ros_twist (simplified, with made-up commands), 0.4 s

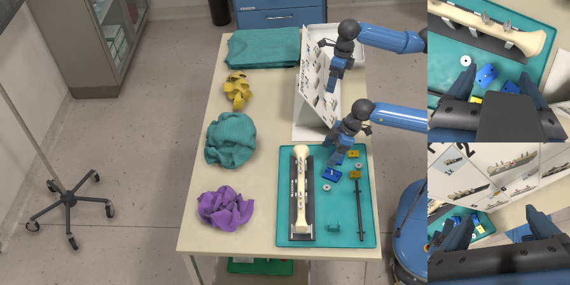R 526 27 218, 18 14 -97, -12 -98 -16, 94. L 494 283 105, 47 20 -86, 40 -92 0, 79. Base. Camera 216 1498 1504, 36 -60 -71, -92 -36 -17

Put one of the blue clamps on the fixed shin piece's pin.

right_twist: {linear: {x: 0.000, y: 0.000, z: 0.000}, angular: {x: 0.00, y: 0.00, z: 0.00}}
right_gripper: {position: 0.094}
left_twist: {linear: {x: -0.025, y: -0.116, z: -0.045}, angular: {x: 0.04, y: -0.08, z: -0.71}}
left_gripper: {position: 0.079}
cmd_vel: {linear: {x: 0.000, y: 0.000}, angular: {z: 0.000}}
